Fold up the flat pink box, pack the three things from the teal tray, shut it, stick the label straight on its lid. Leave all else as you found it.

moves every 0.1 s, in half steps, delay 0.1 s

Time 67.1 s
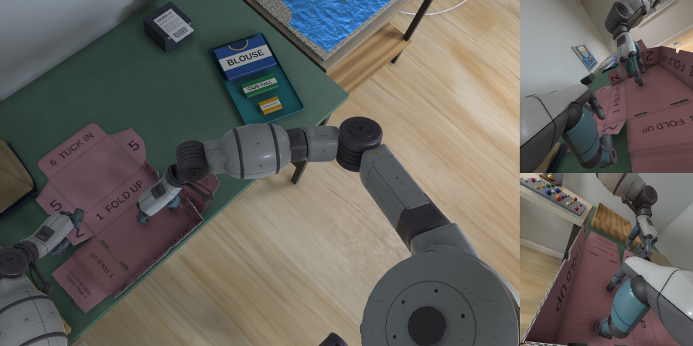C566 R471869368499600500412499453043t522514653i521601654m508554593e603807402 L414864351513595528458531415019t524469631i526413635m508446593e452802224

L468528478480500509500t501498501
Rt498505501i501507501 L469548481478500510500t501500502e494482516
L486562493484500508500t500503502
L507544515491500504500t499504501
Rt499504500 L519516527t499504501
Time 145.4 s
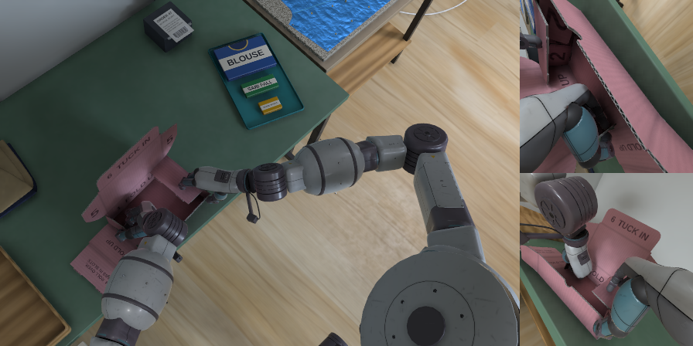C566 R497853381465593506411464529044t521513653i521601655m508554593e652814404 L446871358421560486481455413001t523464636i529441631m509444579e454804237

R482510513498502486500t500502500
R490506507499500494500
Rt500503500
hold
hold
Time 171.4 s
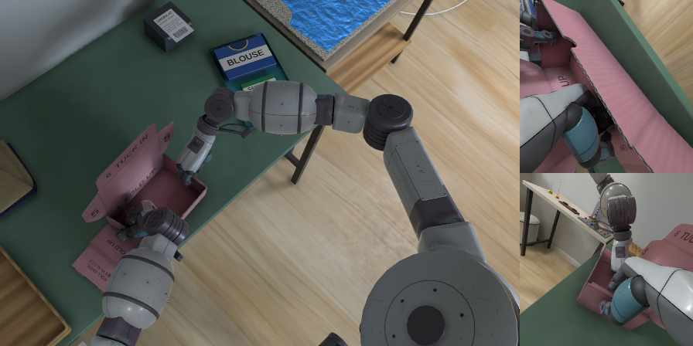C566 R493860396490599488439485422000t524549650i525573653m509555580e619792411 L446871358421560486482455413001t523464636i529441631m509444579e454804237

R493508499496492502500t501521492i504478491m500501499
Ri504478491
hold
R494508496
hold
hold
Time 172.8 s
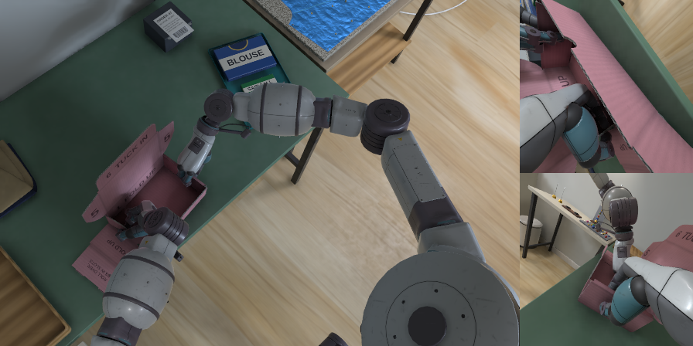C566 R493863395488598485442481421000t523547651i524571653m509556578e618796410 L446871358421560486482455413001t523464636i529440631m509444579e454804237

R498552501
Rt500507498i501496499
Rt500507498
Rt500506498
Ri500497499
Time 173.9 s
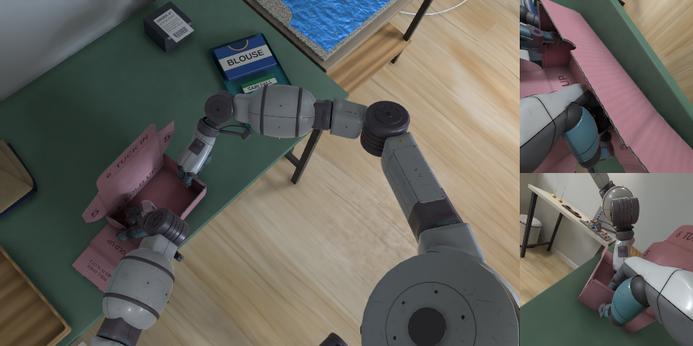C566 R492864395487598485442480421001t522543652i525571653m509558576e618797409 L446871358421560486482455413001t523463636i529440631m509444579e454805237

R499522503t500499500i499501500
R499518503t500499500i500502500m500499502
R499512503t500494500i499506500m500499503
R499508503t500491501i499508501m500497509
R498504501i499508501m500497513
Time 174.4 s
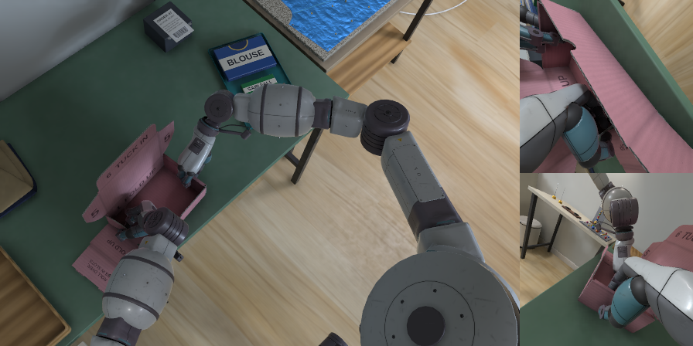C566 R493863395487598484442479421007t522539652i524575653m509557578e619796409 L446871358421560486482455413001t523463636i529440631m509444579e454805237

R497502499i499505501m499498515
R496500500i499503501m499501512
R496500502m499501511
Rm500502510
Rt499500500m500502508
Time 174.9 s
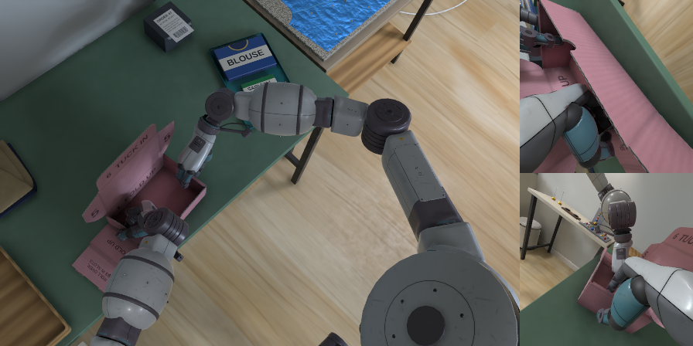C566 R493861395487598484442479421015t522533653i523583655m508554595e619796410 L446871358421560486482455413001t523463636i529440631m509444579e454804237

hold
R495510498m499502504
R495508498m499502503
R497496499m500502502
R498482501501500497500m500502501
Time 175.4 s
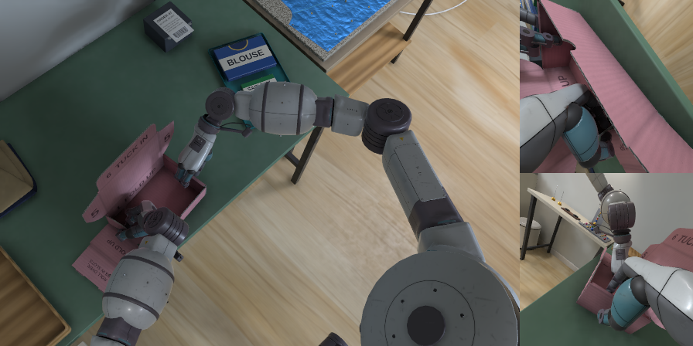C566 R493860395487598483442479421015t521533653i523583655m508555598e619795410 L446871358421560486482455413001t523463636i529440631m509444579e454804237

R499468503503500497500m500501498e502472508
R499460503m500499495e502466510
R498452501503500497500m500498496
R498452501m500499497
R496468502i500501500
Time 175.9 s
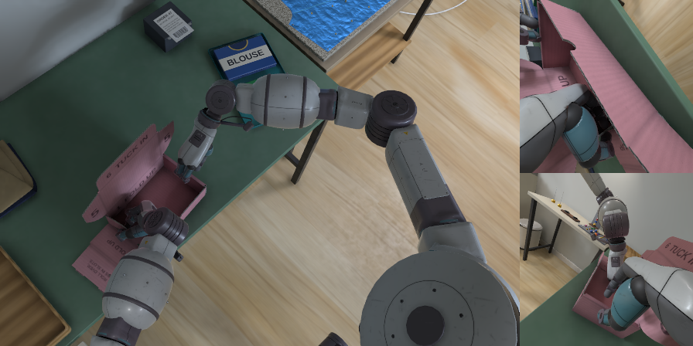C566 R494849395489598486442482421015t521533653i523582655m508555594e620789412 L446871358421560486482455413001t523463636i529440631m509444579e454805237

R497492503m500500499
hold
hold
hold
R490504498501506497500t500501500i500498500 L501522497t502487494
R487504495503514497500t500504500i500495500 L501514497t501496498i500501500
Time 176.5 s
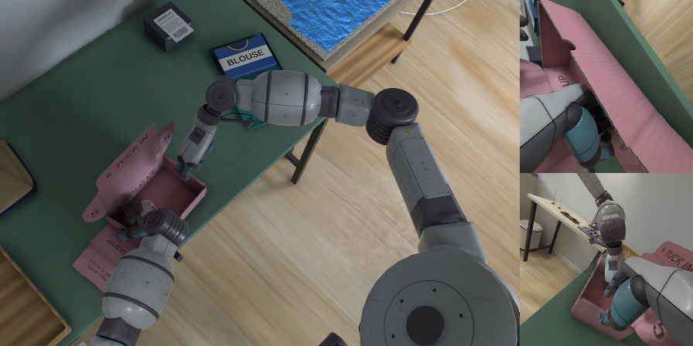C566 R493846395490598486441483421015t521533653i523583655m508555593e620787412 L446871358421560486482455413001t523463636i529440631m509444579e454805237

R485502491503518497500 L499508498t500501500i500499500e499492512
R486500493503520497500t500504500i500495500 L499502498
R488498492503518497500t500503500i501495500 L501496497t500500499
R489500490503518497500t500503500i501495500 L502490499t500501500i500498501
R489502490503518497500t500503500i501495500e499480503 L500486500t500503499i499497500
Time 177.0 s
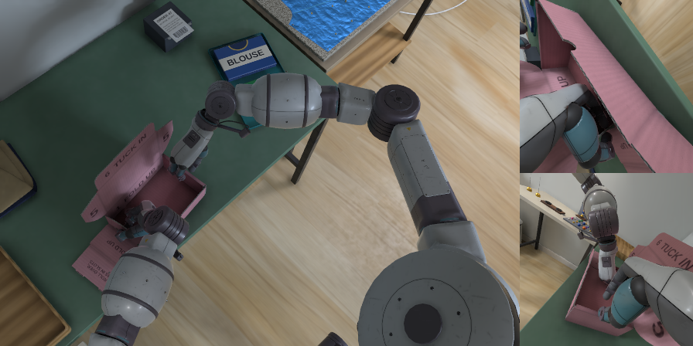C566 R490846393492599490428487432006t521538653i524576655m508555593e621784413 L446870358421559484482452414003t523465636i529439631m509444579e453803238

R487500491503518497500t500504500i500495500 L503486501t500505499i498489502m500501504
R487498491503518497500i500495500 L505482502t501505499i498484503m500502509
R489502490503518497500t500504500i501495500 L512476501t501505499i498483503m500501509
R488500492503518497500t500504500i501494500 L524462504t501504499i498487502m500500508
R488500492503518497500t500504500 L536450506502498499500t501500498i499494501m500500506
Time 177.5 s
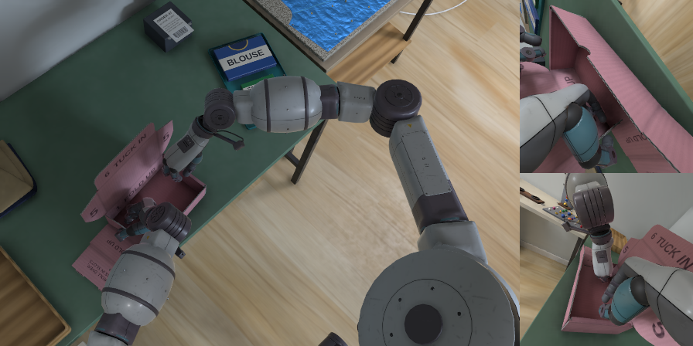C566 R486845391494600494417492445000t522544653i525568655m508555593e621779414 L448864358420558484482452414019t524472635i527420634m509446588e453801239

R490502492503518497500t500504500 L534446497509486491500t500502499i499495501
R490500492503518497500t500504500 L528452485519476484500t499505503i499493501
R487502491503518497500t500504500 L518462476526468479500t496509509i498491501e496502467
R484504490503518497500t500503500 L510470469528464476500t497510514i498490507
R486506489503518497500t500503499i500495499m500500498e487476500 L505474469530462475500t498509514i497491511
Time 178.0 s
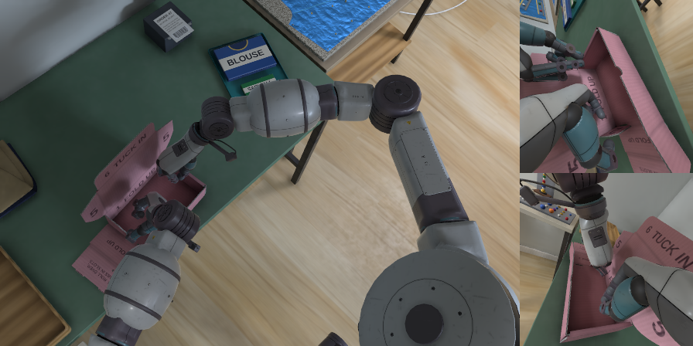C566 R483845388497600497408496460000t522548653i525566655m508555593e618775414 L456851355432571480494468405032t522480640i524409636m509446592e452799236

R489506490504518498500i500496499m500500496 L506476466532460474500t500505508
R490508493504516498500t500503499i501496499 L506474466533460476500t499502502
R490512493503514497500m500500496 L506476466531462477500t499499498
R490518493501514497500m500500496 L506476466531462477500t499497496
R491526495502512499500 L506476464530462475500t502497495e504510443
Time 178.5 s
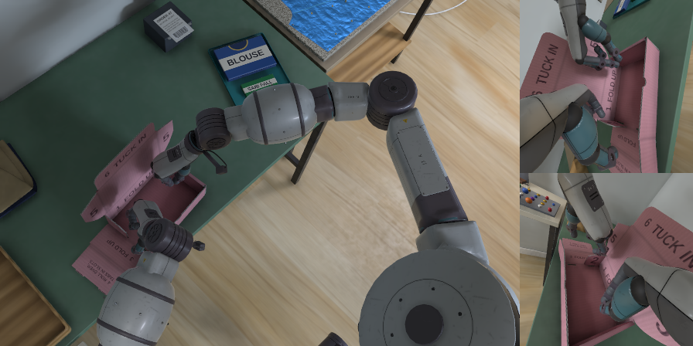C566 R480848386500600499403500475000t521548653i525565655m508555588e615770413 L459845346458590484526495404042t520486650i522401647m509446592e453804221

R493532494502510499500 L509478463530462475500e505508440
R496536495500508500500 L512480459531462477500
R497538497500508500500i500497499m500500501 L516488449533462476500
R497538499500506500500e492510497 L522498439531464477500
R497520499500504500500t500503499e493502499 L533516429524474485500
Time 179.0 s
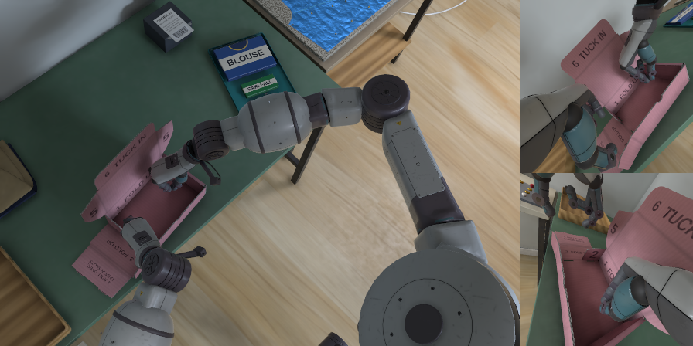C566 R478857385500600500401500484000t521548653i525564655m508555586e612773413 L463840335484599503559513421039t522483645i522401647m509446592e455807204

R499506498t500502499i500499500m500500501 L543534425516484492500
Ri501500500m500500502 L548548423508492498500
Rt500504499i500499500m500500502 L547550430503498501500e522492428
Rt500504499i500497499m501500500 L529534458
Ri500496499m500500498
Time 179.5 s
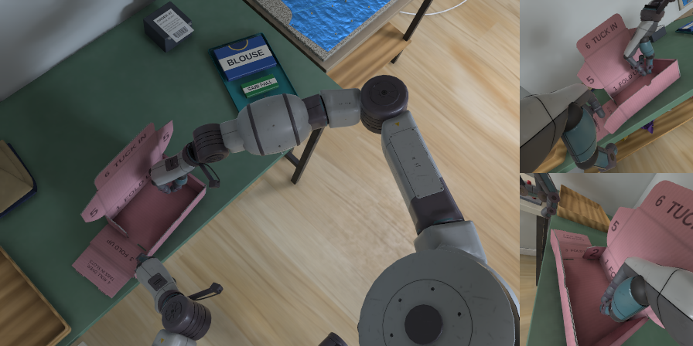C566 R478858385500600500401500485000t521548653i525565655m508555589e611773412 L475849316487598513568518429039t522483645i522401647m509446592e462808181

hold
Rt500503499i500499499m500500499
Ri501498499 L500500500
Rm500500499
R501498497m500500499
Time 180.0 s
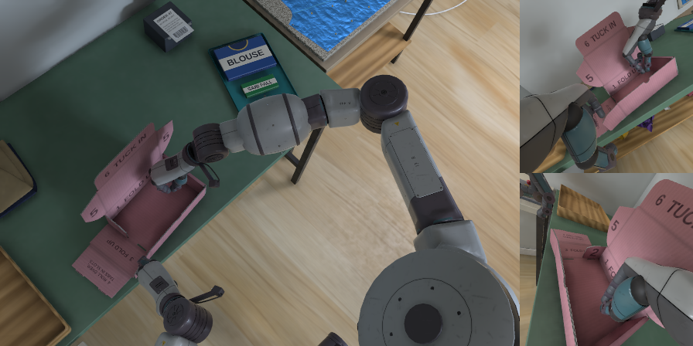C566 R478859385500600500401500485000t521549653i525565655m509555587e611773412 L475850315488598513568518429039t522483645i522401647m509446592e462808179

R503496497 L502500499
hold
R502498499
L499500498
hold
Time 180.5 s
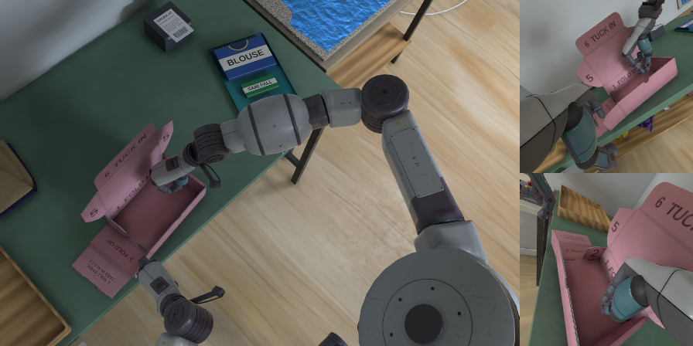C566 R479858385500600500401500485000t521549653i526565655m509555586e611773413 L475850315488598513568518429039t522483645i522401647m509446592e462808179

hold
R500514500 L498500501
R498534501 L495498503
R499548498 L494498505
R499550498
